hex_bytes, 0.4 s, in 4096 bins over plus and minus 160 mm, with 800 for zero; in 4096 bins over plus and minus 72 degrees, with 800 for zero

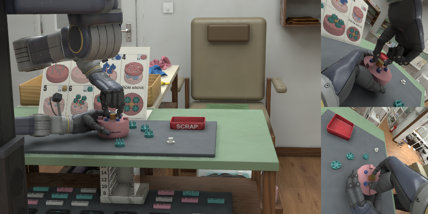R -162 394 1706, 0 100 -1, 88 0 -48, 13, tips 15 27 124, 15 67 125, 7 43 74, -10 40 66, -21 40 59. L -162 434 1703, 94 25 -22, -28 19 -94, 96, tips 15 10 124, 21 -110 122, 4 -104 126, -12 -102 123, -28 -101 104. Base. Camera 485, 0 22 98, 100 1 0

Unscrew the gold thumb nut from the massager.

800800800800800800ED98028058028057D87F9800800800800800800800800800800800800800800800185800800800800800800800800800800800800800800800800800800
